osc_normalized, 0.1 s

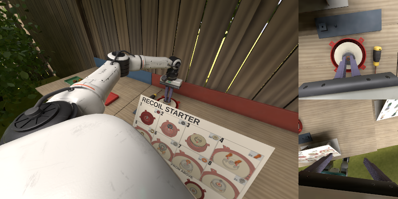R 418 -138 364, 0 0 -100, 0 -100 0, 128. L 548 436 70, -2 1 -100, -38 92 1, 15. Base. Head 54 39. Camera 120 69 518, 45 63 -63, 81 -59 0

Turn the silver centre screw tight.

[0.000, 0.000, 0.000, 0.000, 0.000, 0.000, -1.00, 0.002, 0.002, 0.042, 0.000, 0.000, 0.000, 0.76, 0.000, 0.000, 0.000, 0.000, 0.000]
